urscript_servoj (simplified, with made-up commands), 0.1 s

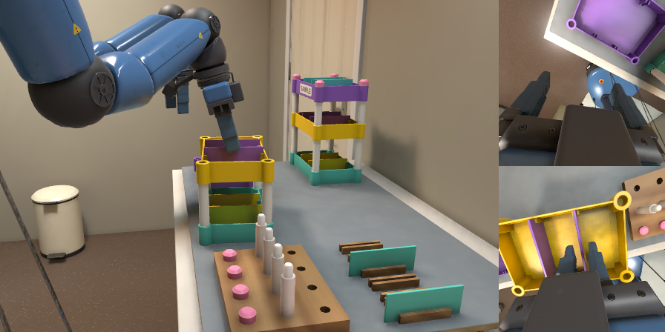R joints -39 16 94 -13 -103 58, 480 44 195, 24 -10 -97, -39 -92 0, 22. L joints 26 18 97 0 -115 -26, 487 412 217, 0 0 -100, 0 -100 0, 94. Torso joints 831. Base. Camera 138 -688 394, 44 85 -29, 89 -46 0
right: servoj([-0.6823, 0.2807, 1.6408, -0.2334, -1.7910, 1.0142])
right: rq_move(196)
left: servoj([0.4496, 0.3169, 1.6844, -0.0001, -2.0015, -0.4496])
left: rq_move(0)
set_torso([0.831])
set_base([0.000, 0.000, 0.0000])

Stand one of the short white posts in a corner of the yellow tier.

right: servoj([-0.6681, 0.2855, 1.7207, -0.2312, -1.8704, 0.9783])
set_base([0.000, 0.000, 0.0001])
